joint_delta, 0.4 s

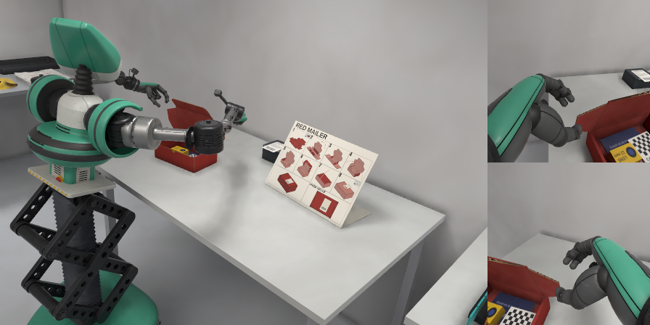R joints 108 68 -100 99 107 -27 29, 612 -195 230, 14 65 -75, 97 5 22, 40, tips 15 19 124, 24 74 125, 6 74 125, -10 40 66, -21 39 59. L joints 79 73 -66 110 80 -34 53, 583 195 229, 20 -63 -75, -97 -6 -22, 40, tips 15 -20 124, 24 -74 125, 6 -75 125, -10 -40 66, -22 -39 60. Torso joints 221. Base. Camera -749 -1347 858, 72 55 -42, 63 -77 6

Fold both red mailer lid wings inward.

R485470471508424549578501t500500500i501499500r500500500l500500500 L474453484488418524557500t500500500i500500500r500501500l500500500 B500500500
